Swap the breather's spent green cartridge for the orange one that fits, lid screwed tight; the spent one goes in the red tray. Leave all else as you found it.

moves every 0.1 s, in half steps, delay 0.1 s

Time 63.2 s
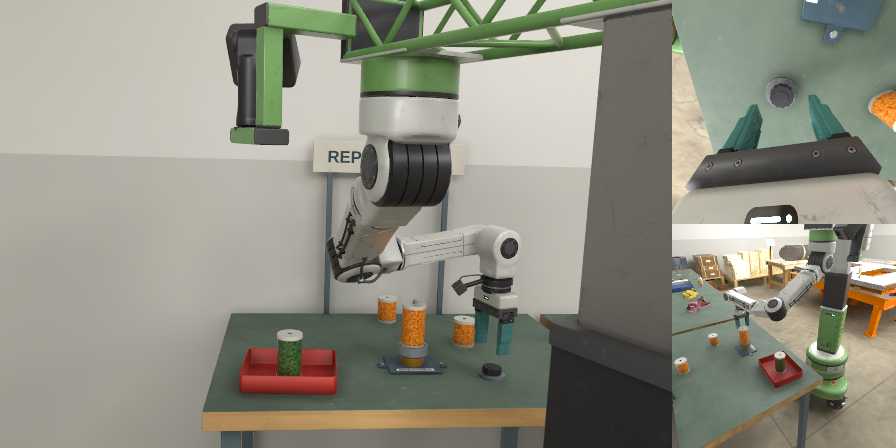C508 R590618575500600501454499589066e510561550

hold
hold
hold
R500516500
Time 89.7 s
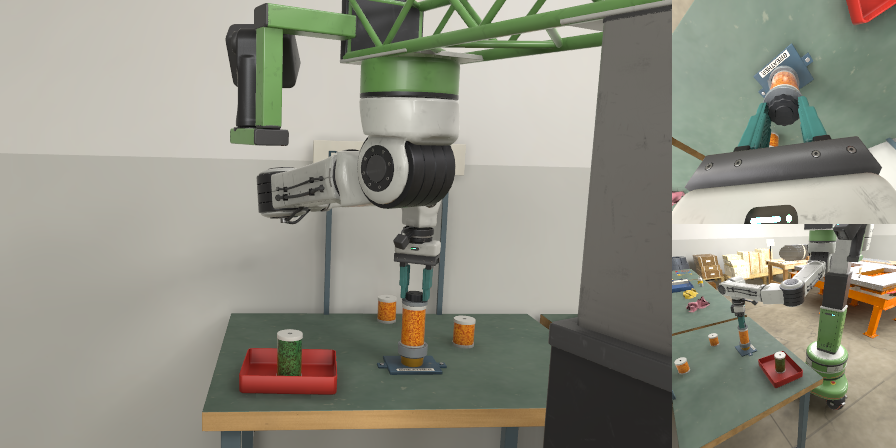C508 R547592586500600500411500546040e474530548

R500500500500620500500e498482502
R500500500500618500500
R500500500500618500500e502484504
R500500500500620500500
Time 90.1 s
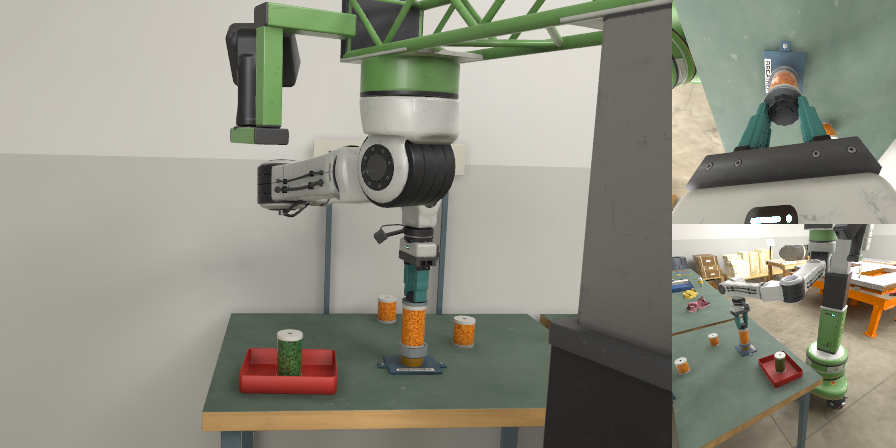C508 R547592586500600500479500598040e474527549

R500500500500620500500e500488502
R500500500500618500500
R500500500500618500500e500486502
R500500500500620500500
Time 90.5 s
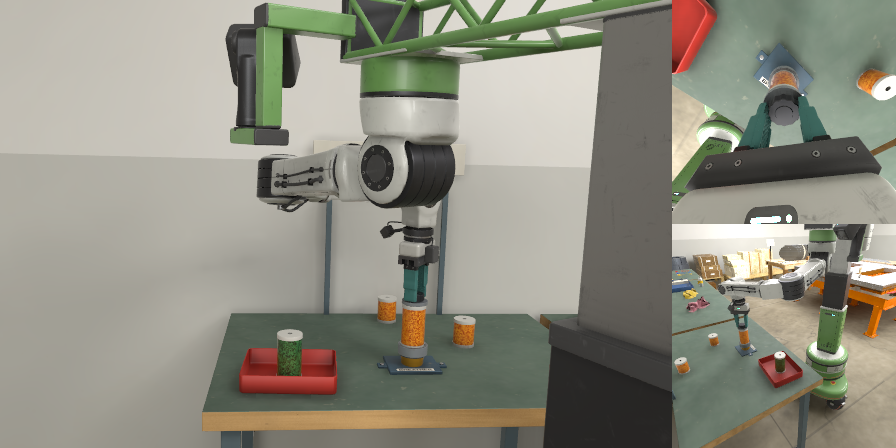C508 R547592586500600500561500579040e474524549

R500500500500620500500e504486504
R500500500500618500500
R500500500500616500500
R500500500500602500500e502492502
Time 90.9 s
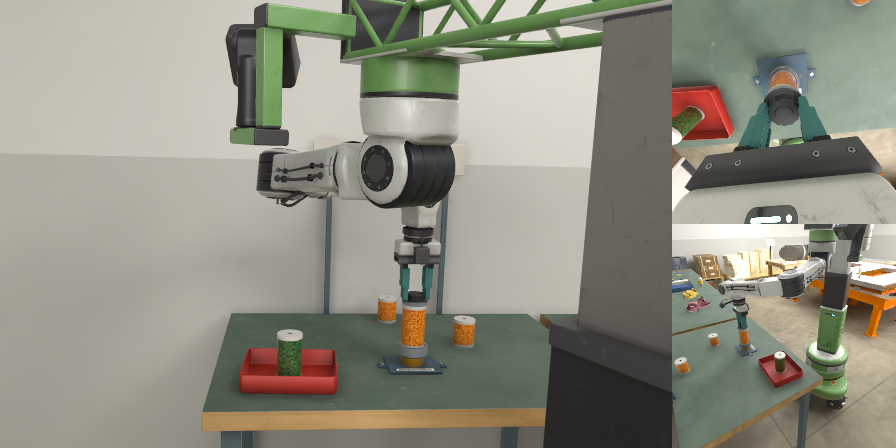C508 R547592586500600500600500504040e474521549

R500500500500582500500
R500500500500548500500
R500500500500518500500
hold
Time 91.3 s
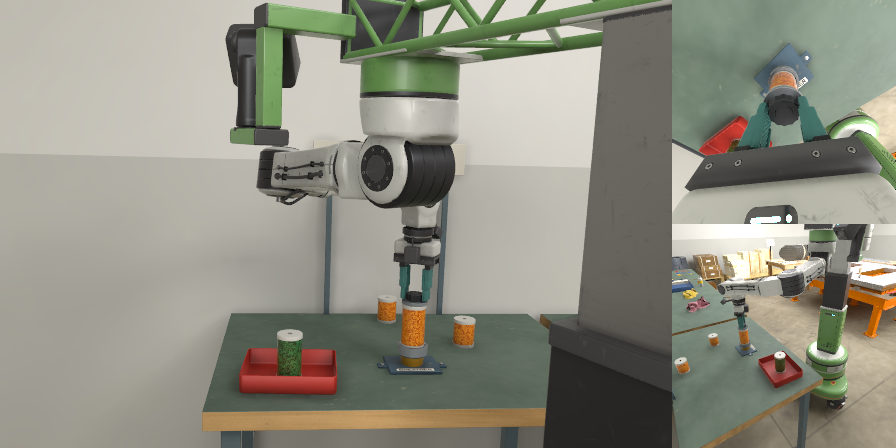C508 R547592586500600500590500456040e474520550

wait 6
R500500500500500500512
hold
hold
hold
hold
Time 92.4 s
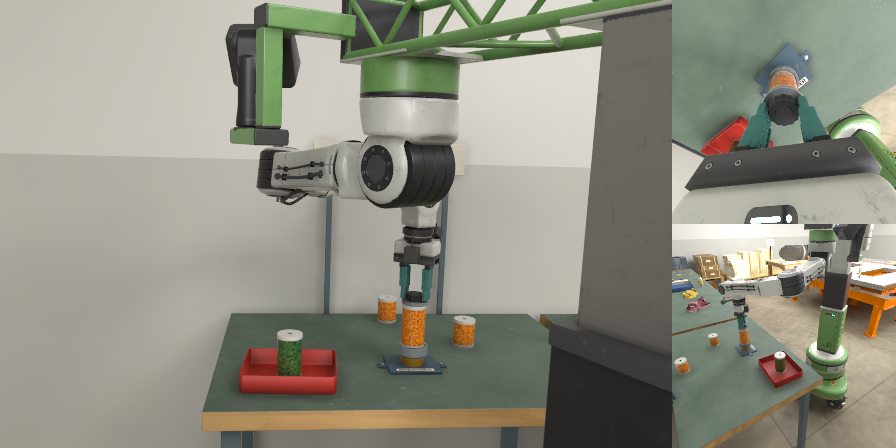C508 R547592586500600500589500455041e474520550

hold
hold
hold
R500498500500482500500
R500498500500452500500
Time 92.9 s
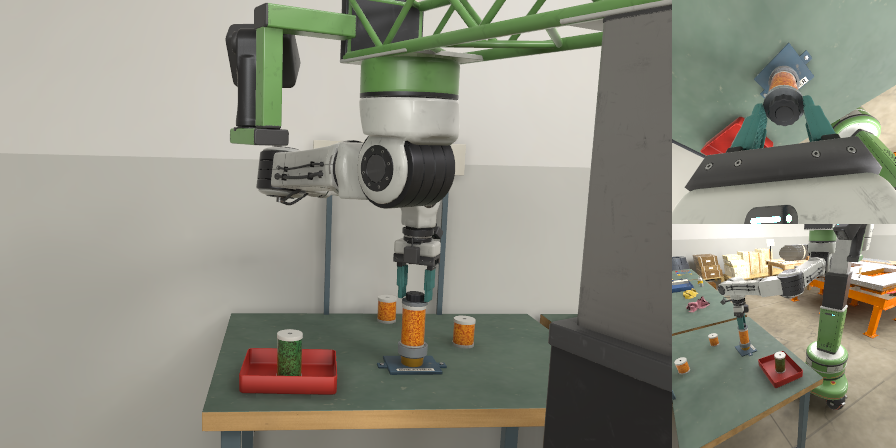C508 R547592586500600500590500457052e474520550

R500500500500422500500e500500500
R500500500500398500500
R500500500500386500500
R500500498500382500500e498508498
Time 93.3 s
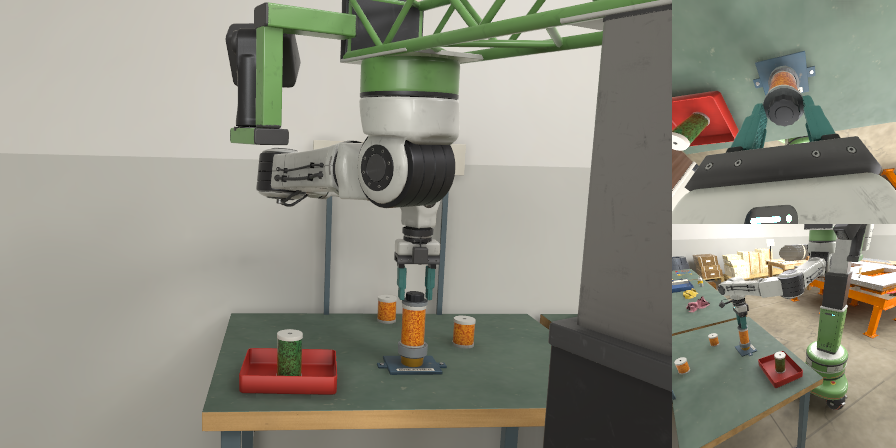C508 R547592586501600500599499517052e474521549

R500500498500382500500
R500498500500380500500
R500500500500380500500e502508500
R500500500500382500500
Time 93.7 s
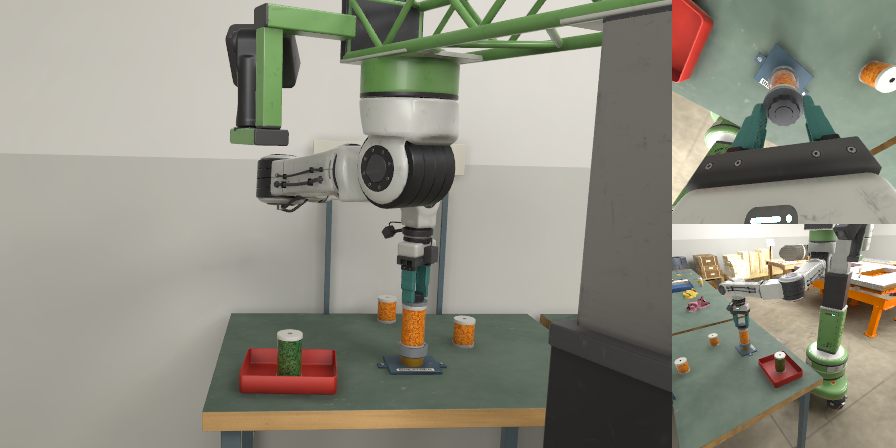C508 R547593586501600500550499587052e474524549

R500500498500382500500
R500498498498380500500e500512498
R500498500498380500500
R500498502500382500500
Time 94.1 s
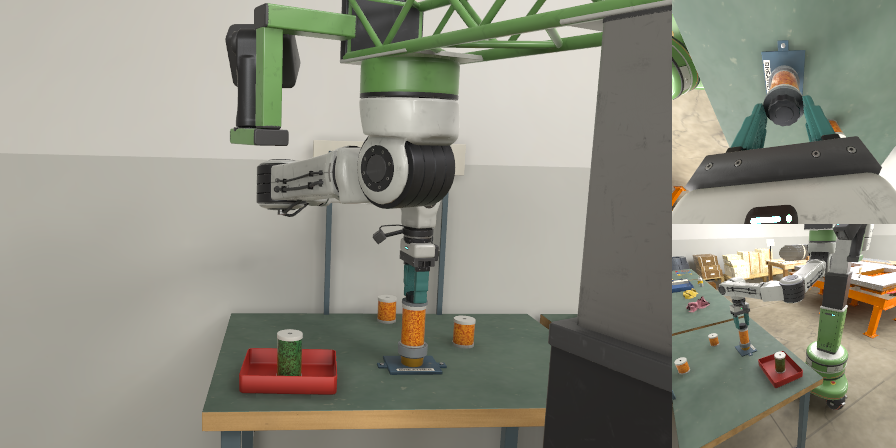C508 R547592586500600500465500594052e474526548

R500500500500382500500e502516498
R500500498500382500500
R500500500500382500500
R500500500500380500500e502520496
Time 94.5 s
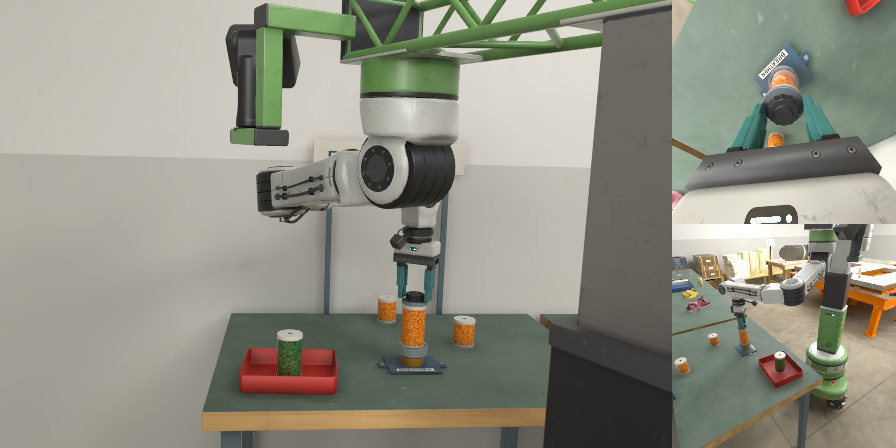C508 R547592586500600500406500534052e474530548

R500500498500380500500
R500500500500382500500e504516498
R500500500500382500500
R500498500500382500500e504520496
